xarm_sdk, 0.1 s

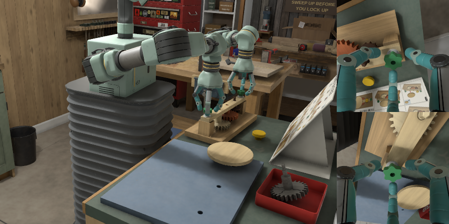R 409 -50 132, 0 0 -100, 96 -27 1, 51, tips 0 -33 146, 29 17 146, -29 17 146. L 469 253 133, 0 0 -100, -7 100 0, 51, tips 0 33 147, 29 -17 146, -29 -16 146. Base. Camera 732 -1208 565, -36 86 -35, 92 40 4
right.set_servo_cartesian([409.1, -50.4, 131.5, 179.7, 0.0, 74.6])
right.set_gripper_position(304)
right.move_thumb(0.0, -33.2, 146.4)
right.move_index(29.3, 16.7, 145.9)
right.move_middle(-28.7, 17.1, 146.2)
left.set_servo_cartesian([469.2, 253.4, 132.9, -179.9, 0.2, -176.1])
left.set_gripper_position(304)
left.move_thumb(0.0, 33.3, 146.8)
left.move_index(29.1, -16.6, 146.1)
left.move_middle(-29.2, -16.2, 146.2)
base.move(0.0, 0.0, 0.0)

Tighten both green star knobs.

right.set_servo_cartesian([408.6, -50.3, 131.3, 179.8, 0.0, 101.6])
right.set_gripper_position(302)
right.move_thumb(0.0, -33.0, 146.3)
right.move_index(29.1, 16.5, 145.9)
right.move_middle(-28.5, 17.0, 146.2)
left.set_servo_cartesian([469.4, 254.0, 132.4, -179.9, 0.1, -149.1])
left.set_gripper_position(303)
left.move_index(29.0, -16.5, 146.1)
left.move_middle(-29.1, -16.1, 146.2)
base.move(-0.2, 0.1, 0.0)
